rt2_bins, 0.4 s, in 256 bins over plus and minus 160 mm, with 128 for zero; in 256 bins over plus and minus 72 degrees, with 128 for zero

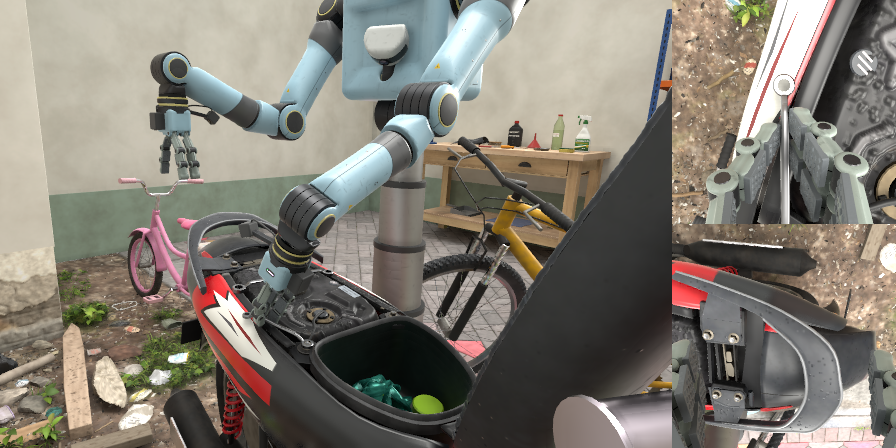R 513 -242 927, 0 0 -100, 0 -100 0, 104. L 535 128 721, 4 -46 -89, -98 -19 5, 7. Camera 946 732 1057, -68 -70 -22, -73 69 3

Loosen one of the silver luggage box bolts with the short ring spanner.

0 128 128 128 128 128 128 0 130 130 128 127 129 134 255
